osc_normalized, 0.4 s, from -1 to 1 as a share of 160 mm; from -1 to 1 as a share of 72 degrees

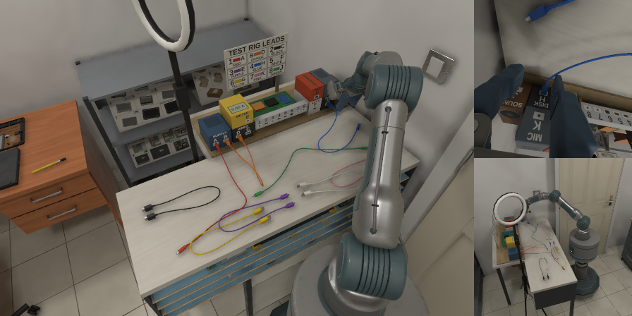R 623 -451 83, 34 0 -94, 4 100 2, 50. Base. Camera -101 351 873, 63 -27 -73, -45 -89 -6

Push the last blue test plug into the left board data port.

[-0.027, -0.020, 0.004, -0.003, 0.021, -0.070, -0.33, 0.000, 0.000, 0.000]
